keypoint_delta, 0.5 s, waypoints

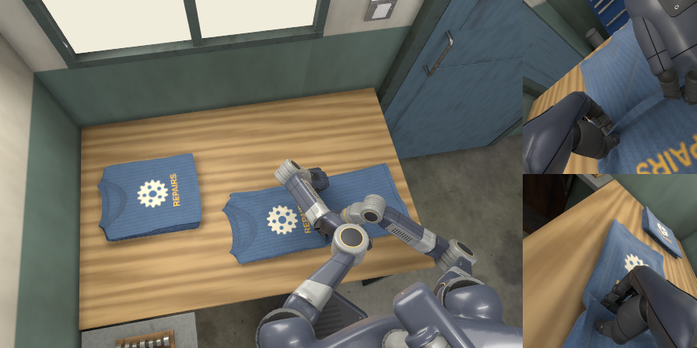R 241 1297 325, -1 100 1, -100 -1 -8, 16, tips 14 18 124, 21 48 125, 4 49 125, -13 47 122, -27 49 110. L 217 1297 480, 1 100 1, -97 1 -25, 2, tips 15 -36 124, 17 -55 125, 4 -53 125, -13 -49 122, -27 -50 109. Base. Camera 1314, 1 92 39, 100 -2 0

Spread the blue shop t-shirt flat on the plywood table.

R500503501485501498516501500t505548483i498480490m501488494r500501500l500500500 L500504501503500499494500497t505463481i503521491m501512494r500502499l500500500 B500500500
